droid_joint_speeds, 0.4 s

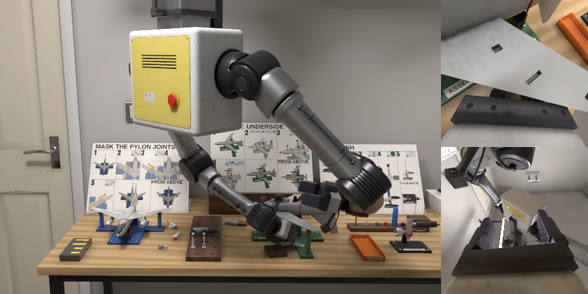R joints 20 46 -54 85 -36 105 -120, 290 -225 222, -68 70 21, -73 -67 -14, 78. L joints 24 -5 -99 72 -30 -81 -72, 330 -142 39, 82 -4 -58, 2 -100 9, 26. Torso joints 692. Base. Camera -791 -967 643, 68 70 -21, 72 -69 0

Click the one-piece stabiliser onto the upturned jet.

[0.00, 0.00, 0.00, 0.00, 0.00, 0.00, 0.00, 0.17, 0.02, -0.03, 0.02, -0.13, 0.01, 0.10, 0.03, 0.72, 0.000, 0.000, 0.000, 0.000]
